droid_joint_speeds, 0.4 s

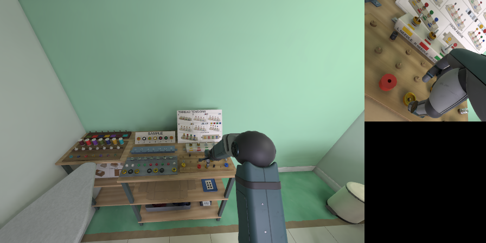R joints -4 34 110 -1 0, 630 54 62, 1 0 -100, 100 6 1, 28, tips 15 17 124, 15 76 125, 6 44 74. Torso joints 610. Camera 29 180 764, 85 7 -52, 8 -100 0

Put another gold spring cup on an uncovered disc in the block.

[0.01, 0.01, 0.05, -0.06, -0.01, 0.73, 0.000, 0.007, 0.000, 0.000, -0.006, 0.000, 0.000, 0.000, 0.000, 0.000]
